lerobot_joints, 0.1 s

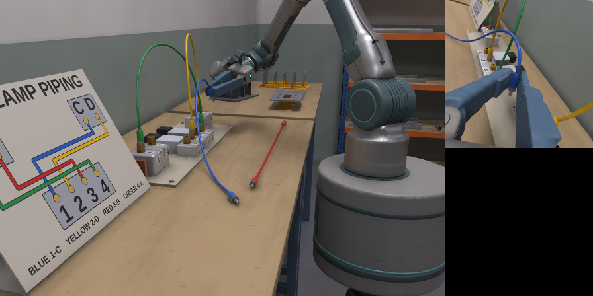R joints 40 29 109 68 77 35, 544 -140 152, 49 77 -40, 86 -49 11, 13. Torso joints 125. Base. Camera 21 1154 374, 33 -90 -28, -94 -35 0
{"j1.pos": 40.3, "j2.pos": 28.9, "j3.pos": 109.3, "j4.pos": 68.4, "j5.pos": 77.2, "j6.pos": 35.3, "grip.pos": 14, "t1.pos": 124.9, "forward.pos": 0.0, "left.pos": 0.0, "turn_left.pos": 0.0}

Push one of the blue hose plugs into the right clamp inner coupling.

{"j1.pos": 41.9, "j2.pos": 36.6, "j3.pos": 104.6, "j4.pos": 77.5, "j5.pos": 85.3, "j6.pos": 34.9, "grip.pos": 0, "t1.pos": 124.9, "forward.pos": 0.1, "left.pos": -0.2, "turn_left.pos": 0.0}
